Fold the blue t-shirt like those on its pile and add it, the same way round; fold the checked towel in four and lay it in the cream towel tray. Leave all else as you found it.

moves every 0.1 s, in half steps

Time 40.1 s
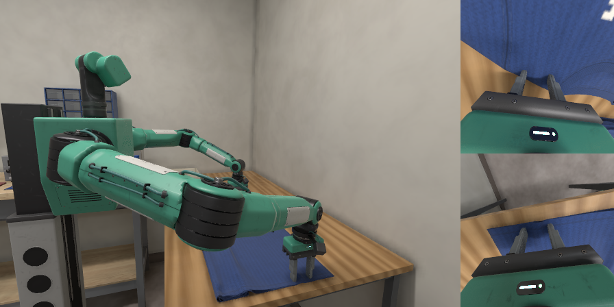C509 R553618400500600500404500472041e489537336 L509618549500600500404500472042e429526582

hold
R498502500500500500497 L498502500500500500497
hold
R498502500500500500497 L498502500500500500497
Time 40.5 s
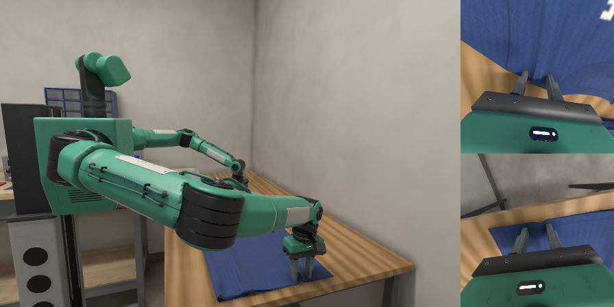C509 R553618400500600500404500472036e489537336 L509618549500600500404500472036e429526582

hold
R498502500500500500497 L498502500500500500497
hold
R498502500500500500497 L498502500500500500497
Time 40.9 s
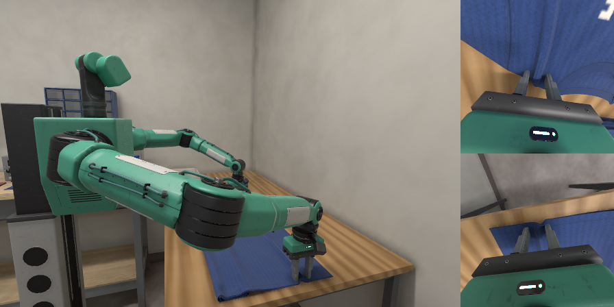C509 R553618400500600500404500472030e489537336 L510618549500600500404500473031e429526582

hold
R496502500500500500497 L498502500500500500497
hold
R498502500500500500497 L496502500500500498497
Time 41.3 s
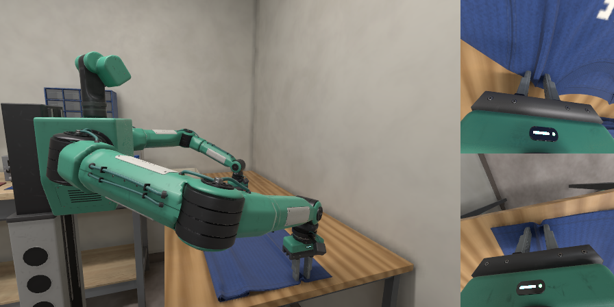C509 R553618400500600500404500472025e489537336 L510618549500600500404500473025e429526582

hold
R498502500500500500497 L498502500500498500497
hold
R498502500500500500497 L498502500502500500497
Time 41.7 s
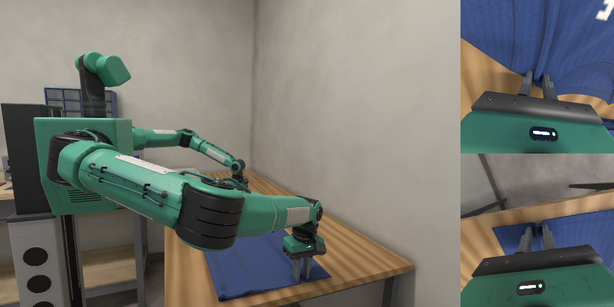C509 R553618400500600500404500472020e489537336 L510618549500600500404500472020e429526582

hold
R496502500500500500497 L498502500500500500497
hold
R498502500500500500497 L498502500500500500497
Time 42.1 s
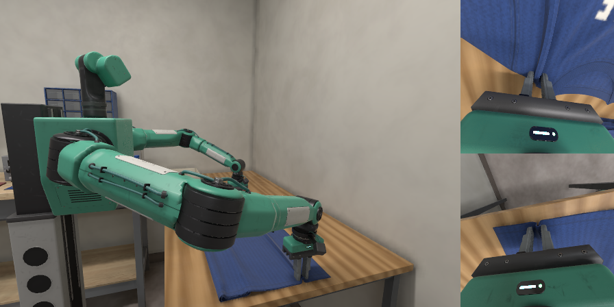C509 R553618400500600500404500472015e489537336 L510618549500600500404500472015e429526582

hold
R498502500500500500497 L498502500500500500497
hold
R496502500500500500497 L498502500500500500497
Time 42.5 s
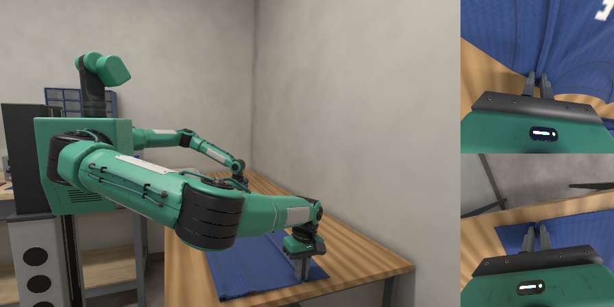C509 R553618400500600500404500472009e489537336 L510618549500600500404500472009e429526582

hold
R498502500498500500497 L498502500500500500497
hold
hold
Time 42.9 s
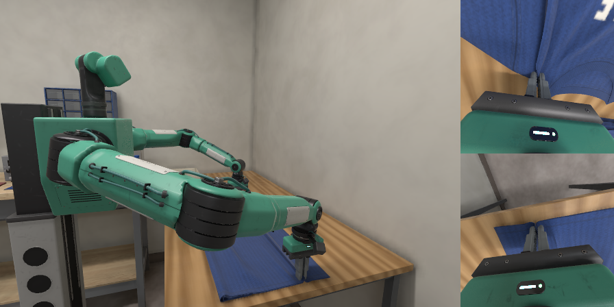C509 R553618400500600500404500472006e489537336 L510618549500600500404500472005e429526582

hold
hold
R498502500500500500508
hold
hold
hold
R498502500500500500490
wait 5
R498500500 L496500500
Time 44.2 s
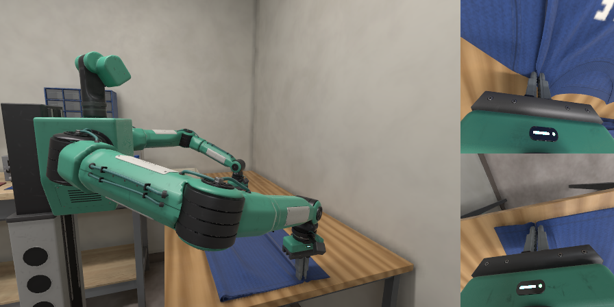C509 R553618400500600500404500472004e489537336 L510618549500600500404500472005e429526582

R494488498 L494488500
R492472495e500486496 L490472499
R487452493e497474488 L484450499
R481438490 L480436498
